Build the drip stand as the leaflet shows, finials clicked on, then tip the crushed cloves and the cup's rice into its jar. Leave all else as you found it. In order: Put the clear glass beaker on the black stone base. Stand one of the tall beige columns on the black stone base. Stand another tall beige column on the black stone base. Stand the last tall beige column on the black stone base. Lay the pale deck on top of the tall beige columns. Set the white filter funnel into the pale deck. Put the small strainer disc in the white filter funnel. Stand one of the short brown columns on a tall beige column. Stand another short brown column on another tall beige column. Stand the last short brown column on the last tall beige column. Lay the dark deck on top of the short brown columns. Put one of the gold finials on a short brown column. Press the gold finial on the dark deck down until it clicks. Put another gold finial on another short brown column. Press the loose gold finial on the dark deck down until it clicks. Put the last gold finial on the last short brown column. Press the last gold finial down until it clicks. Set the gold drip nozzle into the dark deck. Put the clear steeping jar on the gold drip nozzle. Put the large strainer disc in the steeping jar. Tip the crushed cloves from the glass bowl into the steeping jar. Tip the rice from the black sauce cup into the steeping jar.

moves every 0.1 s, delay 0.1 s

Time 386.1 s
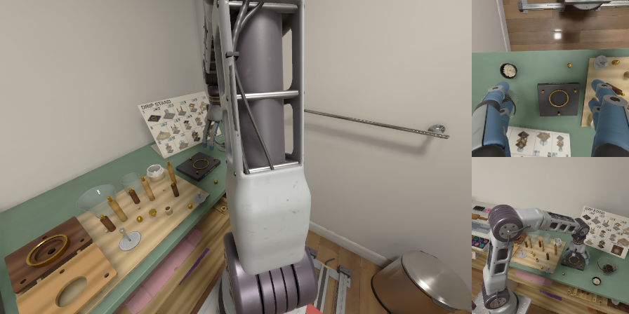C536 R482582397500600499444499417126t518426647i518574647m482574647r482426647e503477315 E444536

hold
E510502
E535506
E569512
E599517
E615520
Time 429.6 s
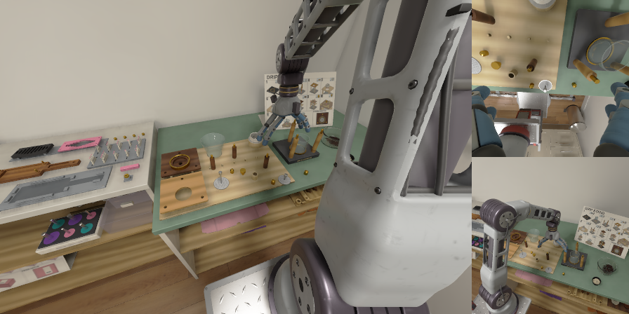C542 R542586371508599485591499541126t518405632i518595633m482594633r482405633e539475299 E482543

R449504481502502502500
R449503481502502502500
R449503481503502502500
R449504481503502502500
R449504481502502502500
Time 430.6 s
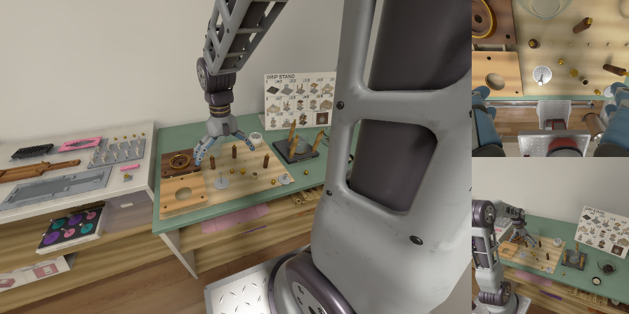C542 R488590350504600495594498535126t518405632i518595633m482594633r482405633e524472288 E482543

R448505481502502502500
R449506481502502502500
R452512482502502502500
R457521484502501502500
R467530488
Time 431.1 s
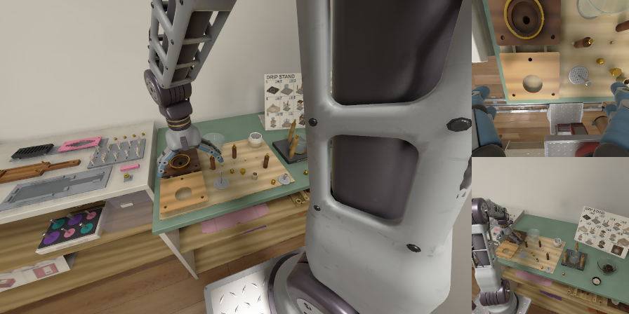C542 R461594340501600499595499532126t518405632i518595633m482594633r482405633e514474287 E482543

R480534493501500501500
R491532497
R497525498
R499519500
R500513500
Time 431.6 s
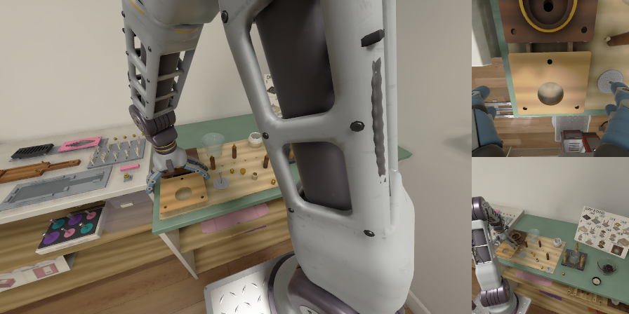C542 R451609336501600500595499531126t518405632i518595633m482594633r482405633e502480293 E482543

R500508500
R500504500
hold
hold
hold
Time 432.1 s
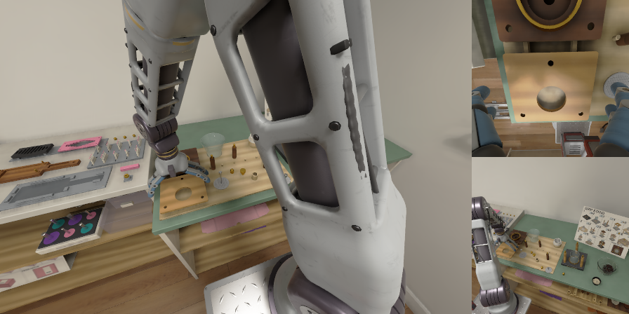C542 R451613336500600500595500531126t518405632i518595633m482594633r482405633e500481295 E482543

R501505499
R502511499499501500500
R502517499
R501518500
R500513500
R500507500
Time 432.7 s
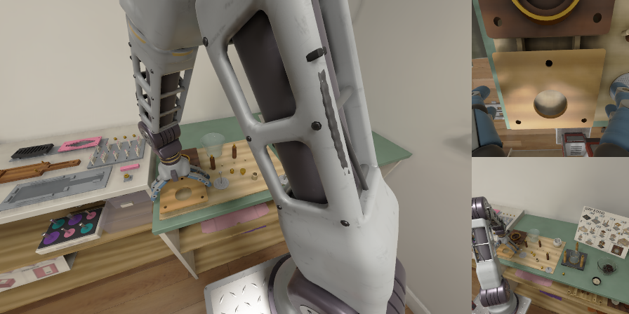C542 R451619336500600499595500531126t518405632i518595633m482594633r482405633e497484297 E482543

R500502500
hold
hold
R500501500t500504503i500497501m500496502r500503501
Rt500507506i500493504m500493505r500506504
Rt500510508i500490506m500490507r500509506
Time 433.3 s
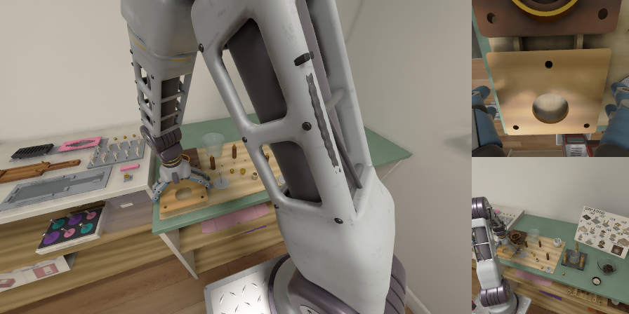C542 R451621336500600499595500531126t518406633i518595633m482594634r482406634e496485298 E482543

Rt500511508i500489508m500488508r500511507
Rt500503501i500496502m500496502r500506503
Rt500514505i500480508m500478508r500522508
Rt500527509i500459511m500457511r500542511
Rt500535510i500447510m500444510r500554510
R500500500
R500495500i500448510
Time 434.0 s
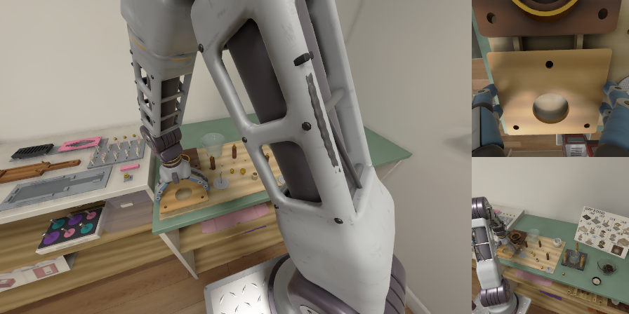C542 R451621336500600499595500531126t518415639i518585639m482585639r482415639e496484298 E482543

R501487500
R503472502t500534509
R508460504
R518456510
R530460516
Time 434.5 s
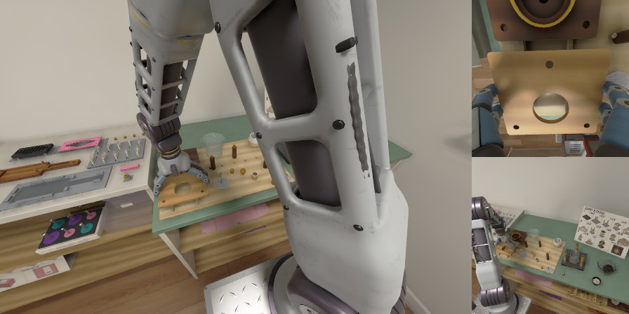C542 R453611337500600500595500531126t518415640i518585639m482585639r482415639e503480294 E482543

R540471522
R546481524
R548488526
R549489526
R549490526
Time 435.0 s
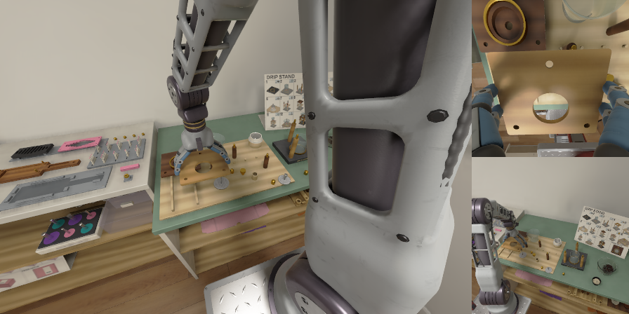C542 R474597348499600499595501531126t518415640i518585639m482585639r482415639e518474290 E482543

R550490526
R550490527
R549490526
R549490526
R549490527
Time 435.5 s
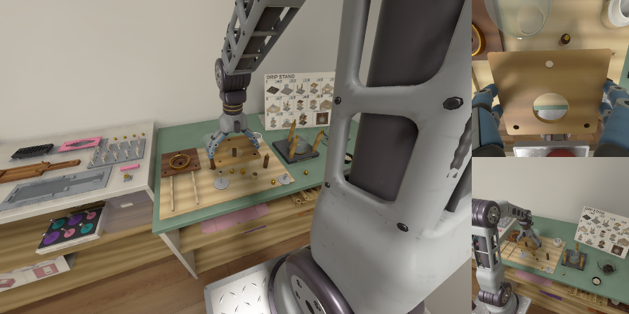C542 R497592360499600499595501531126t518415640i518585639m482585639r482415639e528473291 E482543

R549490526
R549490526501500500500
R549490526
R549490527
R549490527
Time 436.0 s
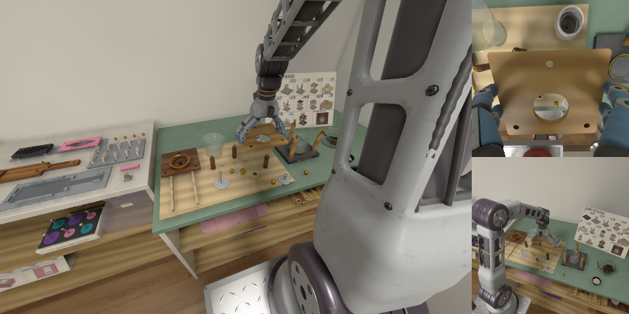C542 R525586376498600500595502531126t518415640i518585639m482585639r482415639e536474296 E482543

R550490526
R549490526
R549490526
R549490526
R548490525
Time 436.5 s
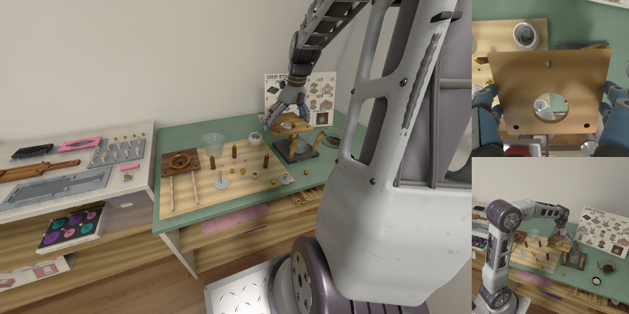C542 R549581389498600500595502531126t518415640i518585639m482585639r482415639e544477305 E482543

R542492523
R535495519500499500500
R524503513
R514512507i500449510m500444510
R505514503
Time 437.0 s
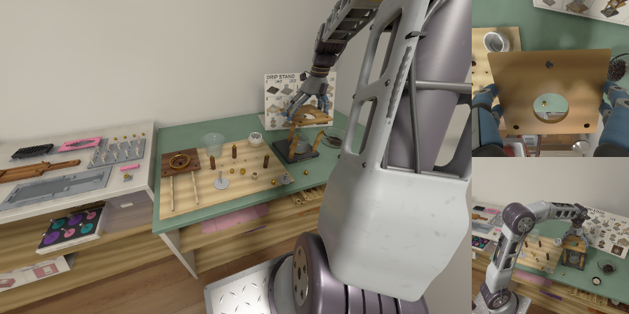C542 R572578401498600500595502532126t518415640i518585639m482585639r482415639e553483315 E482543

R501511501
R499506500
hold
R500500500
R500500500
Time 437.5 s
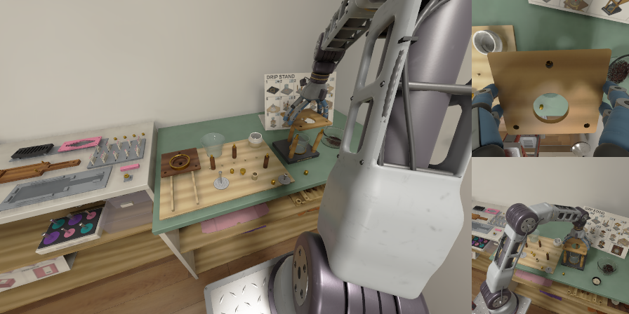C542 R573583402498600500595502532126t518415640i518585639m482585639r482415639e554484317 E482543

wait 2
R500504500
R499507500501500500500
R499508500
R499506500
R499505501
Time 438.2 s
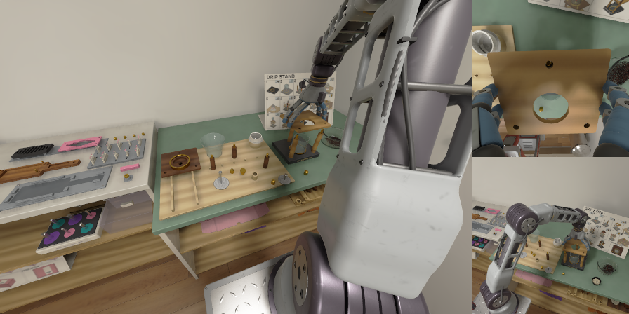C542 R573586402498600501595501532126t518415640i518585639m482585639r482415639e554485317 E482543

hold
hold
hold
R500505499500500499500
R500510498
R499512498
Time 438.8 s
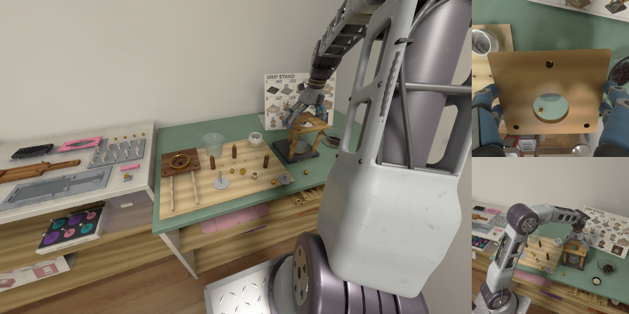C542 R572588402499600501595501532126t518415640i518585639m482585639r482415639e554485318 E482543

R500511499
R500511500
R500510500
R500509500
R500508500
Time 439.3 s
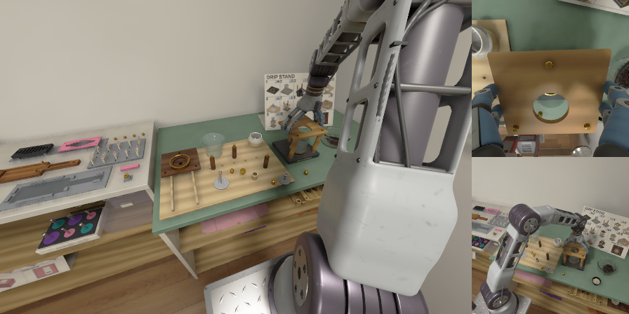C542 R572594401499600501595501532126t518415640i518585639m482585639r482415639e554486320 E482543

R500506500
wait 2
R500501500t500517506i500475509m500472510r500526509
Rt500500501i500500501m500500501r500500501
Rt500499500i500501500m500501500r500499500
Rt500499499i500500499m500500499r500499499
Ri500500499m500500499
Rt500500499i500500499m500500499r500500499
Rt500496496i500505497m500505497r500495497
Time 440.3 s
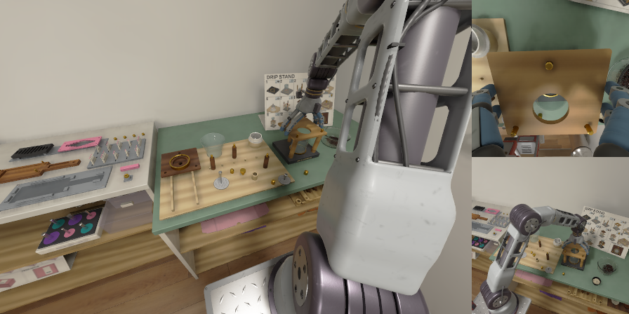C542 R572596402499600501595501532126t518413638i518588637m482588637r482412637e554487321 E482543

R500498500t500491492i500511494m500510494r500490494
R500494500t500492494r500490494
R500490500t500497498i500505497m500504497r500495497
R500489500i500499500m500499500r500499500
R500490500t500502502i500497501m500498501r500502501
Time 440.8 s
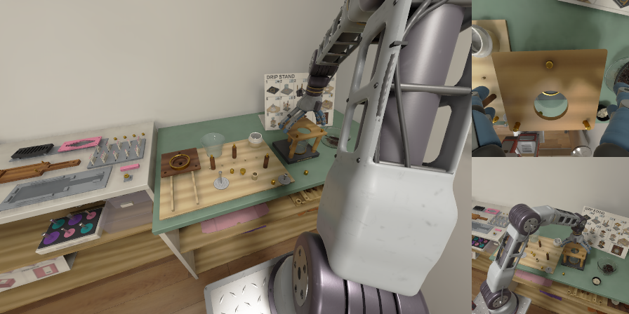C542 R572593401499600501595501532126t518405632i518597632m482596633r482404632e554486320 E482543

Ri500497501
R500498500i500499501r500503501
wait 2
R499495500t500502502i500496502m500497502r500503502
R496490501t500506505i500493505m500493505r500506505
R483488503t500509507i500490507m500490507r500509507
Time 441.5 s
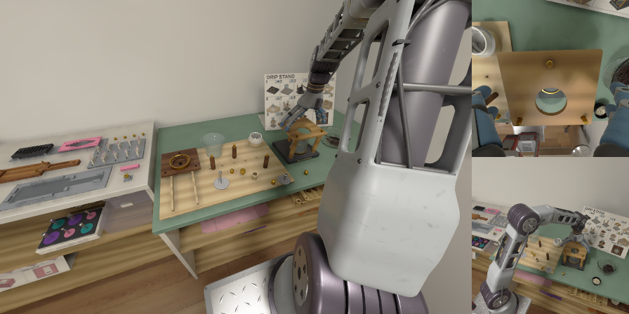C542 R572590401499600501595501532126t518407634i518594634m482594634r482408634e553485318 E482543

R469490506t500511508i500489508m500489508r500511508
R457492508t500511507i500488507m500489507r500512507
R452494510t500511507i500487507m500488507r500512507
R449496510t500510504i500487504m500488505r500512504
R449497510t500508503i500489503m500488503r500511503
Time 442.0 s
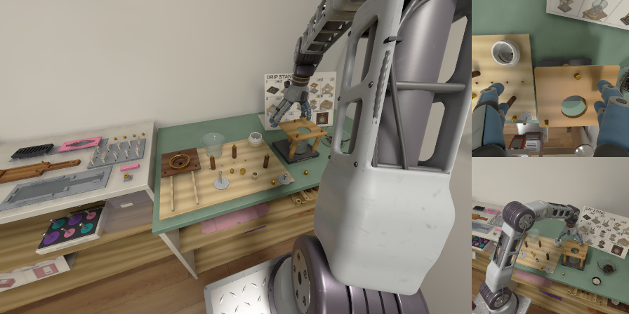C542 R556585405499600501595500532126t518422644i518578644m482579644r482422644e546484318 E482543

R449499510499501500500t500507501i500490501m500490501r500511501
R450503511i500491500m500490500r500510500
R457515509t500505500i500490500m500490500r500511500
R467526507t500506500i500489500m500489500r500511500
R480532504t500508500i500489500m500489500r500511500
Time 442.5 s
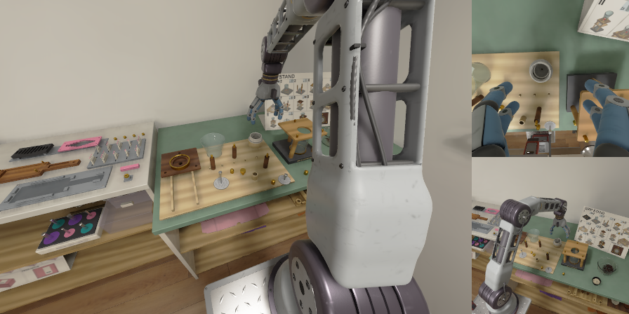C542 R530587410500600500595500531113t518432647i518562647m482562647r482439647e536488323 E482543

R490529502t500509500i500489500m500489500r500511500
R497523501t500509500i500489500m500488500r500511500
R499518500t500509499i500489500m500489500r500510500
R500513500t500509499i500495500m500495500r500504500
R500508500t500509500i500496500m500496500r500504500
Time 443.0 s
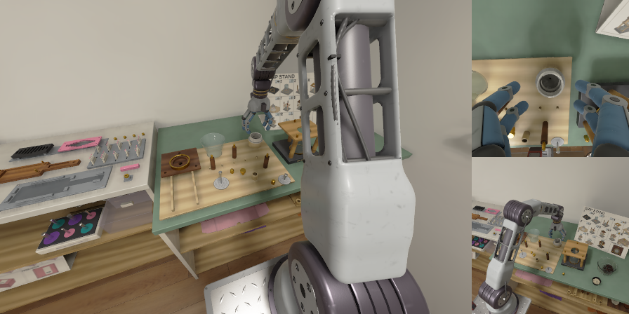C542 R524601411500600499595500531084t518446647i518546647m482546647r482455647e533492329 E482543

R501505500t500509500i500498500
Rt500501500i500493499m500493499r500507499
Rt500512499i500476496m500476496r500524496
Rt500499500i500501500m500499500r500499500
Rt500502500i500506501m500505501r500494501
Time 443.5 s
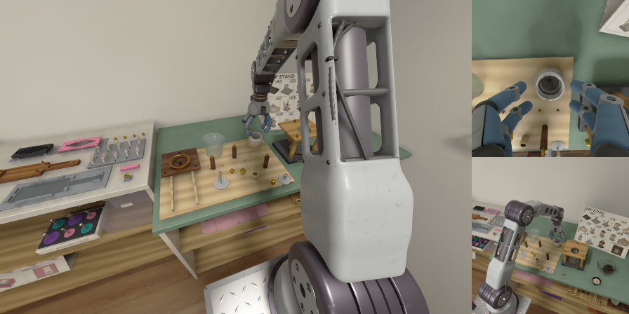C542 R524603411500600500595500531064t518456647i518536646m482536646r482464646e533493330 E482543

Rt500502501i500509502m500509502r500491502
Rt500501500i500505500m500506500r500495500
R500502500i500502500m500503500r500498500
R499508501
R499514501
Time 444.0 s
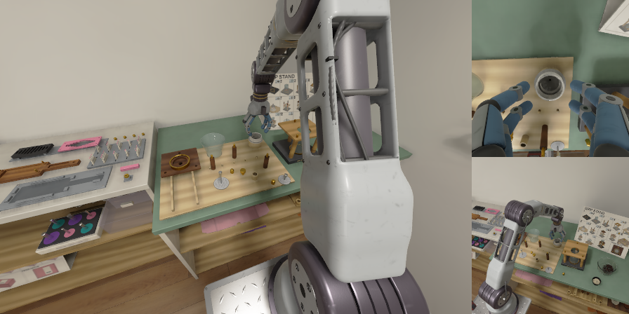C542 R524603411500600500595500531064t518460647i518540647m482540646r482460647e533493330 E482543

R499520500
R500519500
R500513500
R500506500
hold
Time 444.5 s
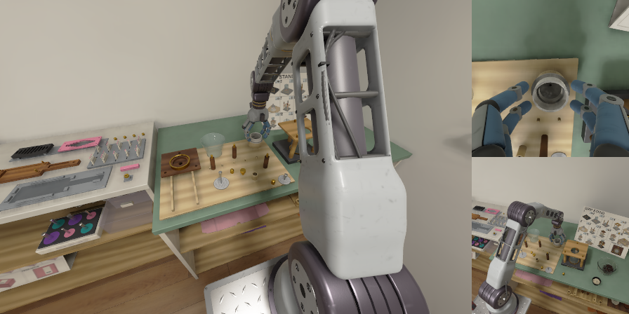C542 R524612411500600500595500531066t518459647i518541647m482541647r482459647e532496333 E482543

hold
hold
R500500500t500503500i500497500m500497500r500503500
R500501500t500506500i500494500m500494500r500506500
Rt500510500i500490500m500490500r500510500
Rt500511500i500489500m500489500r500511500
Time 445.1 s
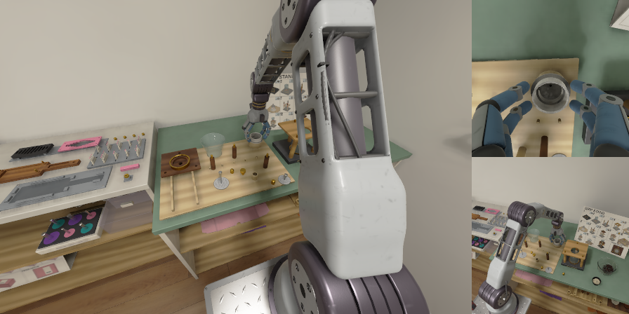C542 R524612411500600500595500531064t518460647i518540647m482540647r482460647e532496334 E482543

Ri500493500m500492500r500507500
Rt500505499i500492499m500492499r500508498
Rt500510497i500484496m500484496r500516495
Rt500517495i500475492m500475492r500525492
R500499500i500475492m500475492r500525492
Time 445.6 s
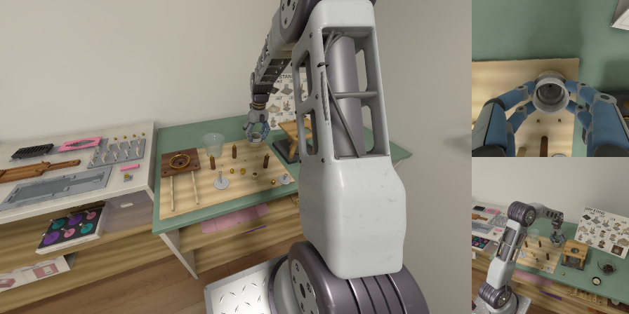C542 R524613411500600500595500531044t518470646i518530647m482531647r482470646e532496334 E482543

R500493500t500516495
R500486500
R500479500
R501473499
R503464499
